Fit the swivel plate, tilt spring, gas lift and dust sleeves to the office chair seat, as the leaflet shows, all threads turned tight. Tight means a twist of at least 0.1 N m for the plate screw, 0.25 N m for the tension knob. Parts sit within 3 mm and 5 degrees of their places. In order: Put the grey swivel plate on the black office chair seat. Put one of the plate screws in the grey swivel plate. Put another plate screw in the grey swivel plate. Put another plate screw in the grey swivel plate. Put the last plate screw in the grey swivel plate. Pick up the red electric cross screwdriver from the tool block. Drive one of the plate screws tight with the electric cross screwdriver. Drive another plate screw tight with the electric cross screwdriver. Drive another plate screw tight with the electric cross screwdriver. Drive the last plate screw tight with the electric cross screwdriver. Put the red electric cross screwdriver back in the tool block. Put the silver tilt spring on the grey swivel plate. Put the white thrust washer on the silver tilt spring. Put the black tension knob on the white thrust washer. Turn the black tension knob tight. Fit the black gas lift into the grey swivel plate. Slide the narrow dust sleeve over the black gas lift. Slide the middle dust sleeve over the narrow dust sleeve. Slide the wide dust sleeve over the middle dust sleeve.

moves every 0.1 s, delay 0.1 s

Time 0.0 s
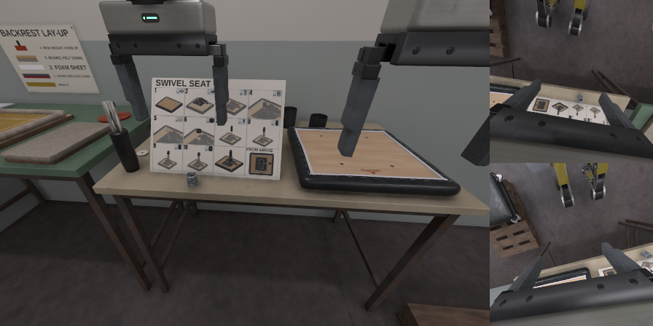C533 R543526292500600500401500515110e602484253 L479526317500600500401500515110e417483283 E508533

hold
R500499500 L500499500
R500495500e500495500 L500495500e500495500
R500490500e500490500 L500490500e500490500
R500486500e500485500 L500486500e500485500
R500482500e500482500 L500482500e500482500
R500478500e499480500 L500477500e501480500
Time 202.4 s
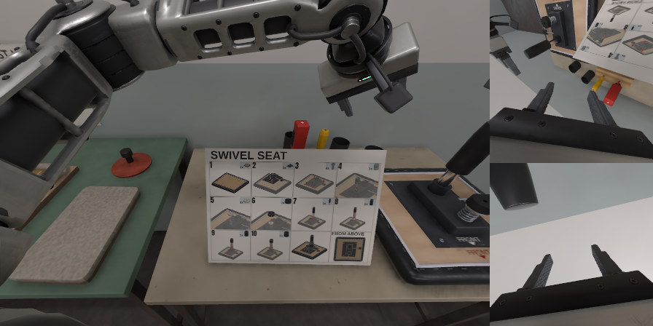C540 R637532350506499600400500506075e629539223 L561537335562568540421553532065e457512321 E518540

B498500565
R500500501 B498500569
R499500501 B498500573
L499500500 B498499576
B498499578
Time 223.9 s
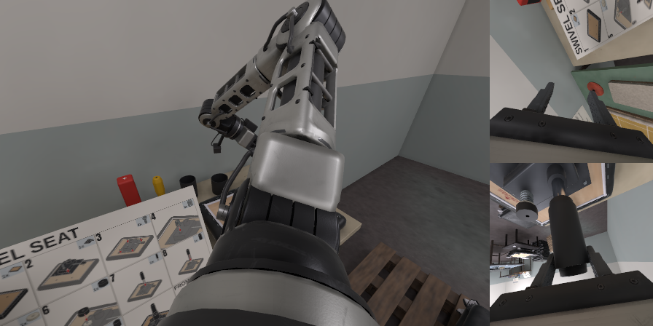C529 R522571392574562526467500595056e528494341 L389541273452568556478553418065e417516171 E420529

R500546500
R500540500
R500530500
R500519500
R500509500
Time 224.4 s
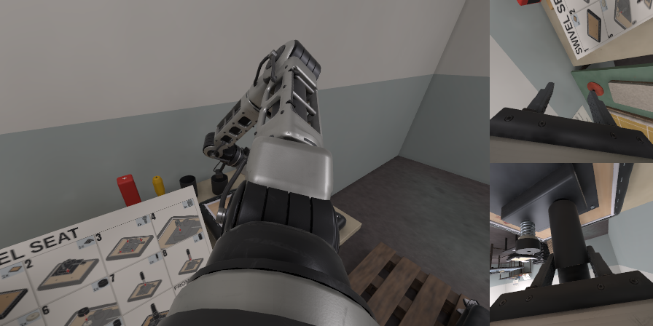C529 R521592392574562526467500595056e524507350 L389541273452568556478553418065e417516171 E420529

hold
hold
R500500500500500500522
hold
hold
hold
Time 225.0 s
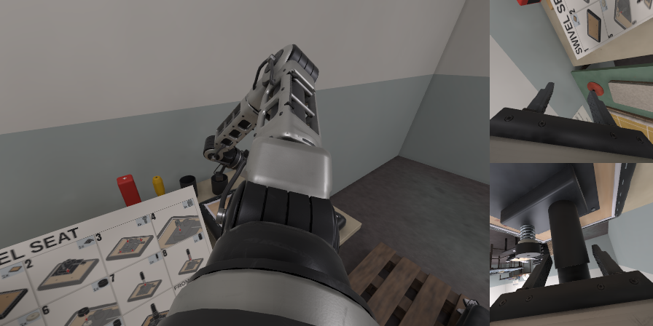C529 R521593392574562526467500595078e524509350 L389541273452568556478553418065e417516171 E420529

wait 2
R492493497
R484487494
R481484493
R480485495500498500509
R474490502498490502500e501501500
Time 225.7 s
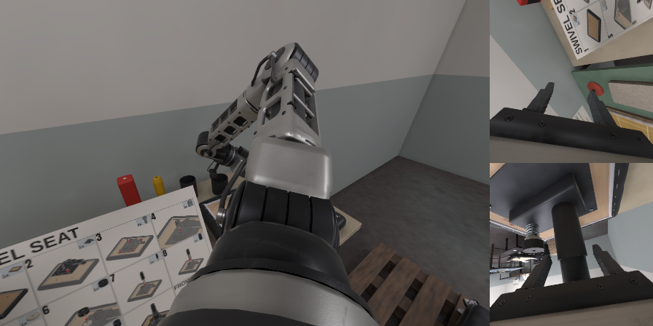C529 R516589390574562526467500594078e524508350 L389541273452568556478553418065e417516171 E420529

R468494509495481504500e503502500
R465496513494477505500
R465497513494476506500
R465498513494476506500
R465499512495476506500
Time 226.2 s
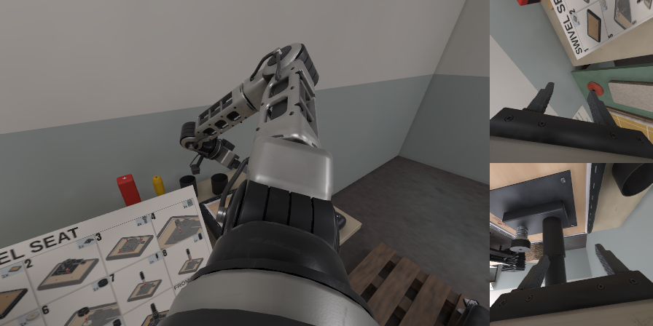C529 R499585395558570543438504578087e524508350 L389541273452568556478553418065e418516171 E420529

R465503511495476506500
R465505511495476505500
R466507511499475503500
R467509511503475502500
R468512511504475502500
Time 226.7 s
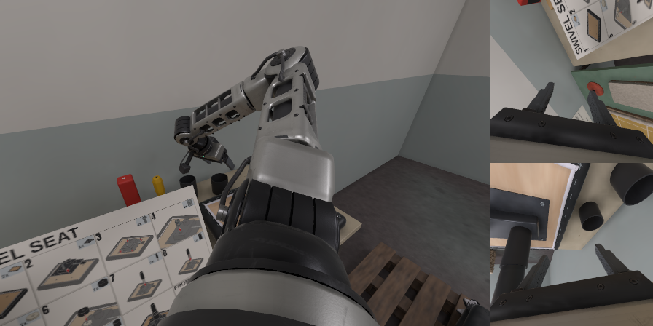C529 R480586401528577557409502542087e525509351 L389541273452568556478553418065e417516171 E420529

R468515510504475502500
R469518510504475502500
R469519509505476502500
R469519509505476501500
R470519508505475501500
